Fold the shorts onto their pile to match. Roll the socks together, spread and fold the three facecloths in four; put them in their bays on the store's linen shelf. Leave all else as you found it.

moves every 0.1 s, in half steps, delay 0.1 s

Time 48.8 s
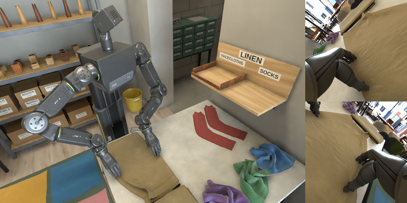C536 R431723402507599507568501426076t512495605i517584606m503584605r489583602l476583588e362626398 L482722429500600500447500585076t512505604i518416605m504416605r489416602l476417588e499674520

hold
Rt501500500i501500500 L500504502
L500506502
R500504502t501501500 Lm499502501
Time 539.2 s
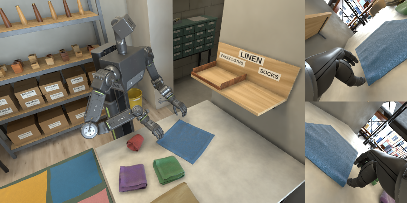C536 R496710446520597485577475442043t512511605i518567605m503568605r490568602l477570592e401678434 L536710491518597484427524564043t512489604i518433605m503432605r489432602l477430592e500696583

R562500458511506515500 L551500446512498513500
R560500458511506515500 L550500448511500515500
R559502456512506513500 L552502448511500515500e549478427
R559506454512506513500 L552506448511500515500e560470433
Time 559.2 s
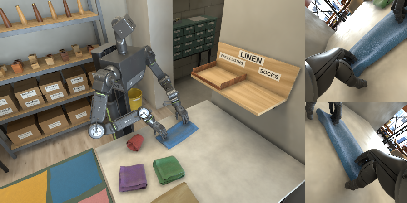C536 R497721460503600499590496457059t513503605i518575606m503575606r490576602l476577591e403686444 L534721489502600497441503580060t513497605i518424606m503424605r489424602l477423591e512691584

R492500510 L491500512
hold
R495498505
L497498503
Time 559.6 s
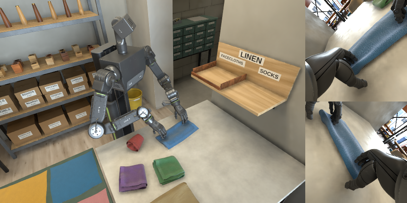C536 R496721461503600499590496457059t513503605i518575606m503575606r490576602l476577591e403686444 L533721491502600497441503580060t513497605i518424606m503424605r489424602l477423591e512691585

hold
hold
hold
R500502502 L500502502
R500504502 L499506504
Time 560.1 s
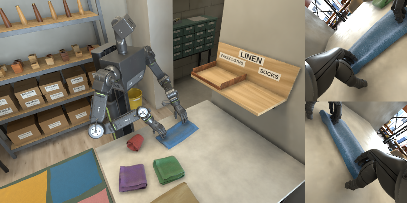C536 R496721461503600499590496457059t513503605i518575606m503575606r490576602l476577591e402686444 L533721491502600497441503580060t513497605i518424606m503424605r489424602l477423591e512691585

R497506503 L497506505
R495504505 L497506505
R494502507 L494502507
R494500509 L494502507
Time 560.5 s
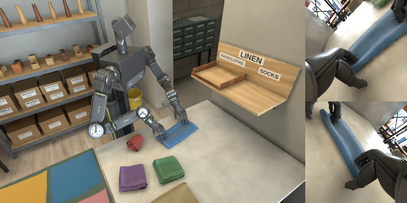C536 R495722462503600499590496457059t513503605i518575606m503575606r490576602l476577591e402686445 L533722492502600497441503580060t513497605i518424606m503424605r489424602l477423591e511691586

R494500511e500498498 L492500508
R492500510 L492500510
R491500512 L491500512
R489500512 L491500514
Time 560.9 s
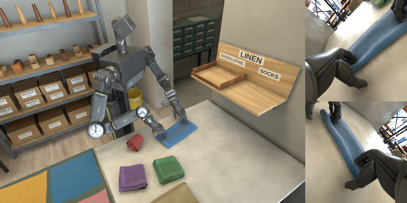C536 R494722463503600499590496457059t513503605i518575606m503576606r490576602l476577591e402686445 L532722493502600497441503580060t513497605i518424606m503424605r489424602l477423591e511691587

R491500512 L491500512m500501500
R492498510m500500499 L492498510
hold
hold
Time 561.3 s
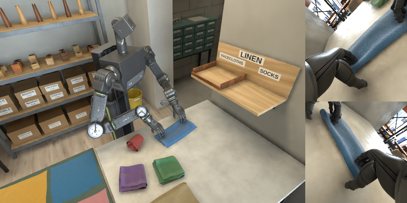C536 R493722465503600499590496457060t513503605i518575606m503576605r490576602l476577591e401686445 L530722495502600497441503580060t513497605i518424606m503424605r489424602l477423591e510691589

L498500502
hold
Rm500500501
hold
R500490502500496502500i500501500r500497500l500498501 L498490502498498498500
R500472502500492502500t500505500i500498500m500498500r500495500l500495501 L500472502
R500454502500486500500t500500499i500501500m500500499r500498500l501498501 L500456502497496497500
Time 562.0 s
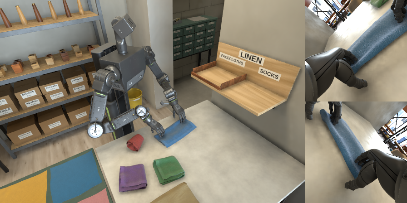C536 R493721465503600499591497458060t513503605i518576606m503576606r490574602l476576591e401686445 L530721495502600497440504580060t513497605i518424606m503424605r489424602l477423591e510691589

R500442500500480500500t500504500i500498500m500499500r500497500l500497500 L500448502495494495500
R506446501500474500500t500501500i500499500m500498500r500501500l500501500 L499454506495492495500
R516460503500466502500t500503500i499500500m500499500r500498500l500498500 L501466513495490495500
R531474509499462504500t500507500i500498500m500498500r500501500l500501500 L503480523497488497500
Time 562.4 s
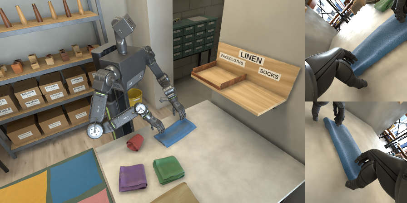C536 R493713465503600499595497468055t513506605i518574606m503574605r490572602l477574592e403683440 L530714495505600495438507578060t513497605i518424606m503425605r489424602l477423591e510691589

R550482513501460504500t500501500i500497500m500498500 L509488535497488497500
R568486517501460504500t500503500i500498500r500499500l500500499 L511492545497488497500e499488543
R582488520501460504500t500498500m500498500r500499500l500499500e594500482 L514494556497490497500
R591488522501460504500t500501500m500499500r500498500l500498500e608488473 L517494563497490495500
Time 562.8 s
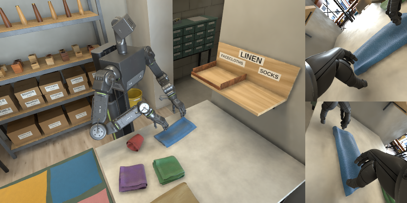C536 R502710467500600499599500489049t513510605i518572606m503572605r490571602l477573592e414683436 L532712500507600493433510574060t513497605i518424606m503425605r489424602l477423591e509690595

R597490523499460504500t500505500i500498500m500499500e616476468 L520496570497488497500
R599492524499460504500t500501500i500499500m500498500r500498500l500498500e616474476 L519496574497488495500
R599494524501460504500i500496500m500497500 L521498574497488497500
R593496524501460504500t500499500i500500499m500499500r500498500l500498500 L519498574498490498500
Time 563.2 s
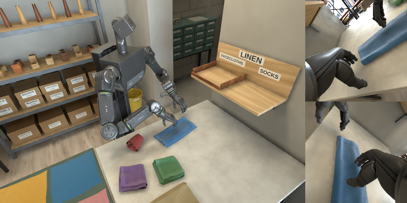C536 R517709470497600498599503512046t513512605i517571606m503570605r490569602l477571592e433680432 L535711511509599491429513569060t513497605i518424606m503425605r489424602l477423591e508686607

R587498525501460504500t500505500i500499500 L519500572498490498500
R583502533499462504500t500501500i500499500m500498500r500498500 L521502572500488498500
R581508542497462503500t500502500i500497500m500498500 L523504573500488498500
R576514554497464505500t500506499i500495500m500497500l500499500 L525508575500488500500
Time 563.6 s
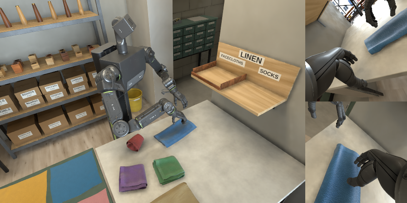C536 R531710475495600498594506533042t513514605i517569605m503568605r490568602l477569592e448677435 L539712523511599491425514564060t513497605i518424606m503425605r489424602l477423591e507679618

R573520561497464505500t500500499i500499500m500499500 L526510577500488500500
R563524559496464507500t500498500i500499500m500498500r500499500l500499500 L526512579500488500500
R550526550497464505500m500499500 L526514579500488498500
R535530536497470505500 L526514579500488498500
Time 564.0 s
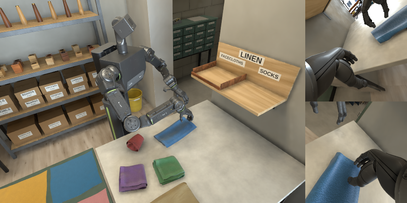C536 R543713484491599494585510552039t513514604i517566605m503566605r490567602l477568592e462675443 L543713535511599492421514559060t513497605i518424606m503425605r489424602l477423591e505670629

R520536523498480502500 L524512577500488498500
R508538512 L521510570500488500500e499436541
R501534504500496500500 L516508557502490500500e501448531
R498524500 L510506539502492500500e502464519
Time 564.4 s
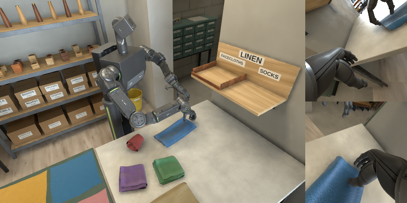C536 R547719488490599492578513561040t513513604i517566605m503566605r490566602l477568592e466675446 L547716547512599492417514554060t513497605i518424606m503425605r489424602l477423591e504659636

R498514500 Le502482509
hold
hold
hold
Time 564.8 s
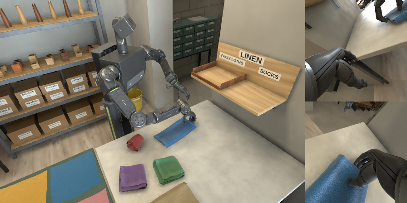C536 R547721488490599492578513561040t513513604i517566605m503566605r490566602l477568592e465675447 L548716551512599493416514552060t513497605i518424606m503425605r489424602l477423591e505657637

hold
hold
hold
R497498497 L496498499
hold
hold
R498498500
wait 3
R496502499
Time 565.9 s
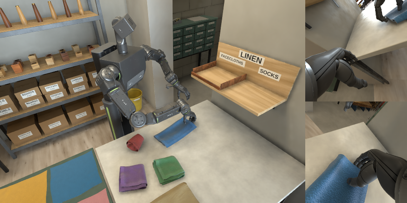C536 R547721487490599492578513561040t513513604i517566605m503566605r490566602l477568592e465675447 L548716551512599493416514552060t513497605i518424606m503425605r489424602l477423591e505657637

R496504499
R496506499
R498506500
R498506500
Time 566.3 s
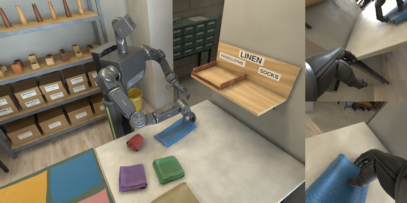C536 R546722487490599492578513561040t513513604i517566605m503566605r490566602l477568592e465675447 L548716551512599493416514552060t513497605i518424606m503425605r489424602l477423591e505657637

R498506500
R496506499
R496506499
hold
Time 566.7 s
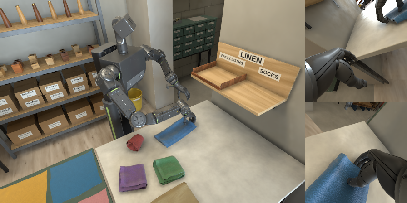C536 R547723487490599492578512561040t512513604i517566605m503566605r490566602l477568592e465676447 L548716551512599493416514552060t513497605i518424606m503425605r489424602l477423591e505657637

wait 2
R497504497500500500500t500502500i500499500m500499500r500496500l500495500
R495504497500500498500t501507500i500497500m500498500r500494500l500494500
R493504496t501510499i500495500m500497500
R493504494503500497500t501511498i500494499m500497499l500497500
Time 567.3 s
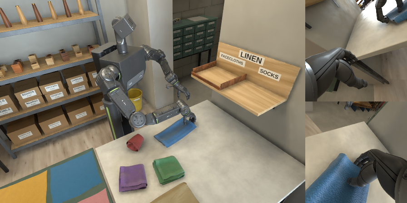C536 R546723487491599493578512561035t513516604i517564605m503564605r490561603l477563592e464676447 L548716551512599493416514552060t513497605i518424606m503425605r489424602l477423591e505657637

R493504496t501510498i500494499m500497499r500497500l500497500
R493502496503500497500t501509498i500495499m500497499r500496500l500497500
R495502497503500497500m500497500l500497500
R495504497
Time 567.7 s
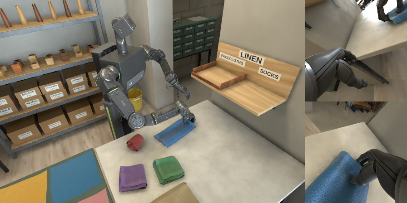C536 R546723487492599494578510561025t513522603i517558604m503561604r490558603l477560592e463676446 L548716551512599493416514552060t513497605i518424606m503425605r489424602l477423591e505657637

R495504497t501506499i500498500m500497500r500498500l500498500
R495502497
R495502497i500498500m500498500r500498500l500498500
R495504497t500505500i500498500m500498500
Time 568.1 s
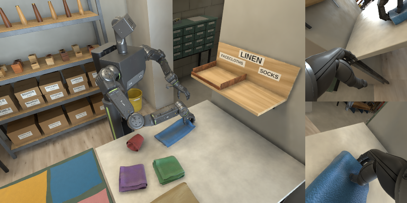C536 R545723486493600494578509561019t513525603i517556604m503558604r490556603l476557592e462677446 L548716551512599493416514552060t513497605i518424606m503425605r489424602l477423591e505657637

R495504497r500498500
R495502497t500505500i500498500m500498500l500498500
R495502497t501505499i500497500m500498500r500498500
R495504497t501505499m500498500r500497499l500497500
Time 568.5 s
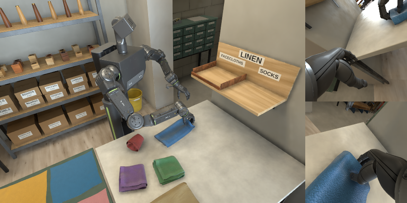C536 R545723486493600494578509561014t513528603i517555605m504556604r490554603l476555592e462677445 L548716551512599493416514552060t513497605i518424606m503425605r489424602l477423591e505657637

R495504497i500497500m500498500
R493504496t501505499i500497499m500498500r500497500l501498500
R493502496i500496499m500498500
Rr500498500l500499500
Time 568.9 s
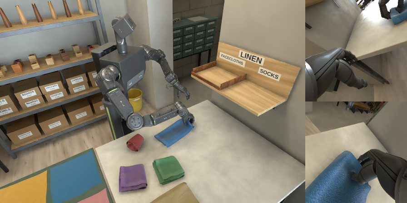C536 R544723486493600494578509561011t513530602i517554605m504554605r490552602l477553592e461677445 L548716551512599493416514552060t513497605i518424606m503425605r489424602l477423591e505657637

R495504497t501504499l500499500
Rl500499500
Rr500498500
Ri500496499
hold
Rm500498499l500499500
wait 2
R495490497m500499500
R493476494502502498500
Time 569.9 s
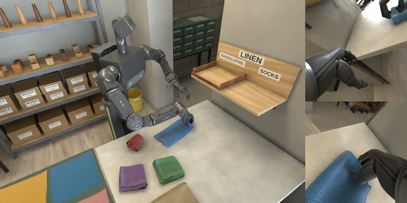C536 R544723485493600494578509561010t512531602i518553605m504553604r490550603l477551592e461677445 L548716551512599493416514552060t513497605i518424606m503425605r489424602l477423591e505657637

R490460492503502497500
R487448487505502495500t501504499
R479440485508500492500
R474438480511500488500
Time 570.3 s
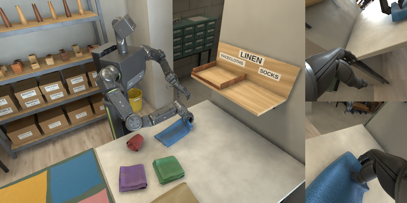C536 R542717484495600496579506561009t513531602i518552604m504553604r490550603l477551592e458676441 L548716551512599493416514552060t513497605i518424606m503425605r489424602l477423591e505657637

R468440477511500486500t501504499r500499499
R463446471511500486500
R459452471512500484500m500499499
R456460468512500484500
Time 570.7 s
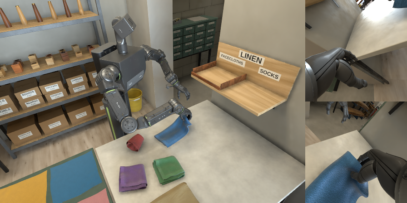C536 R538708480502600502579497561008t513531602i518552604m504553604r490549602l477551592e450675435 L548716551512599493416514552060t513497605i518424606m503425605r489424602l477423591e505657637

R452466465514500483500m500499500
R449472462514500483500
R445476459514500483500
R444482457514500483500i500496499
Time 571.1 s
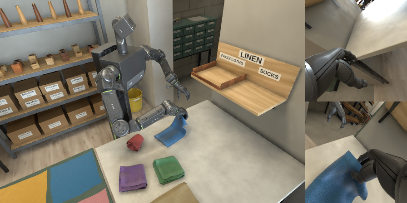C536 R531702475512599509578485560008t513531602i518552604m504552605r490549602l477551592e438675429 L548716551512599493416514552060t513497605i518424606m503425605r489424602l477423591e505657637

R444488457514500481500t501504499r500499500l500499500
R444494457516500481500
R443502459516500481500
R445510459516498481500
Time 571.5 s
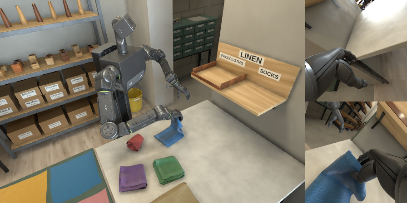C536 R524701469521596516576473559008t513532602i518552605m504552605r490549602l477550592e427673426 L548716551512599493416514552060t513497605i518424606m503425605r489424602l477423591e505657637

R445520459517500479500
R449526460515500479500
R456526466512500482500
R467522474509500488500m500498499
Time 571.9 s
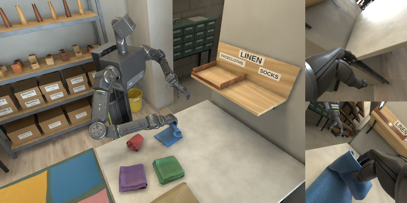C536 R515703463531592525572460556007t513532602i518552605m504552605r490549602l477550592e413671424 L548716551512599493416514552060t513497605i518424606m503425605r489424602l477423591e505657637

R479514485506500493500
Rm500499500
hold
hold
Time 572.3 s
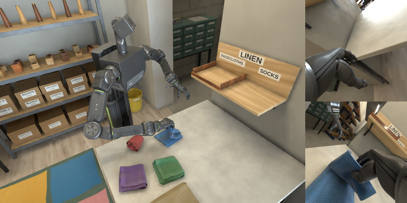C536 R511706460537588529570453554007t513532602i518552605m504552604r490549602l477550592e407671425 L548716551512599493416514552060t513497605i518424606m503425605r489424602l477423591e505657637

hold
hold
hold
hold
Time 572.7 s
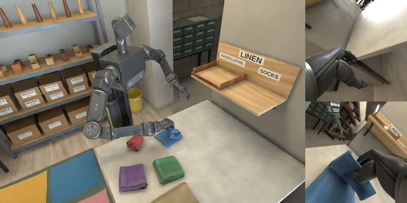C536 R511706460536588529570453554007t513532602i518552605m504552605r490549602l477550592e407671425 L548716551512599493416514552060t513497605i518424606m503425605r489424602l477423591e505657637

hold
hold
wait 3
R508490510497500503500
R520482519494500507500
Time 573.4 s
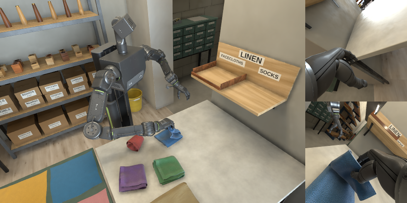C536 R511706460536589529570454554007t513532602i518552605m504552605r490549602l477550592e408671425 L548716551512599493416514552060t513497605i518424606m503425605r489424602l477423591e505657637

R536472530489500512500
R547468539486500517500
R552472542483500521500
R556478545481500520500r500499500
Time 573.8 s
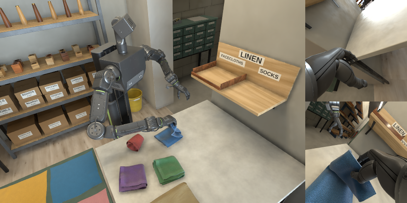C536 R517702465530592524573462557007t513532602i518552605m504552605r490549602l477550592e418671424 L548716551512599493416514552060t513497605i518424606m503425605r489424602l477423591e505657637

R556488545481502520500t500504499m500499500
R558498545484502519500
R558510545484502519500
R557518547484500519500i499496499r500499500l500499500
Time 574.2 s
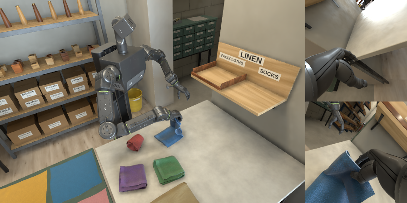C536 R525701471520597516577475559007t513531603i518552605m504551605r489549602l477550592e429673426 L548716551512599493416514552060t513497605i518424606m503425605r489424602l477423591e505657637

R555524547484500519500t501505498m500499499
R554528545484500519500
R550534542486500517500t501506499
R545540538486500517500m500499500
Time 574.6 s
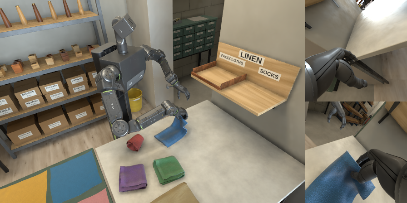C536 R535705478508600506579490561007t513531603i517551604m503551604r489548602l477549592e448675433 L548716551512599493416514552060t513497605i518424606m503425605r489424602l477423591e505657637

R541546536488500516500
R540552533486500515500t501506498i500495499r500498500
R538556531486500515500m500498500l500499500
R535556528486500515500
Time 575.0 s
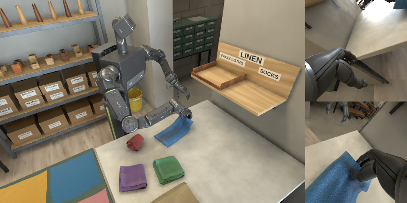C536 R541712483499600500579501561007t513532603i517551605m503551604r489548603l477549592e456675439 L548716551512599493416514552060t513497605i518424606m503425605r489424602l477423591e505657637

R528548522489500514500t501507498i500495499
R519538516491500512500l500499500
R510522510
R503510505495500503500t501508497m500498499r500498499
